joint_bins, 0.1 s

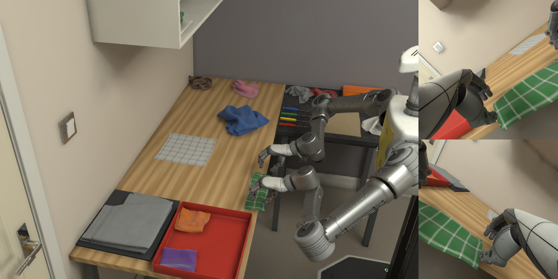R joints 47 50 -84 128 -9 -86 99, 568 -124 59, 37 1 -93, 93 1 37, 35, tips 14 25 134, 25 76 135, 7 76 135, -11 77 131. L joints 47 45 -82 128 -9 -90 97, 566 103 59, 37 0 -93, -93 -1 -37, 35, tips 14 -25 134, 24 -76 135, 6 -76 136, -11 -77 132. Torso joints 678. Base. Camera 428 1484 1195, 21 -82 -53, -97 -25 0

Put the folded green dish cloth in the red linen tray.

125 128 123 127 113 126 133 86 128 128 128 128 128 128 128 128 128 128 128 128 125 127 124 127 114 128 131 86 128 128 128 128 128 128 128 128 128 128 128 128 128 128 128 128
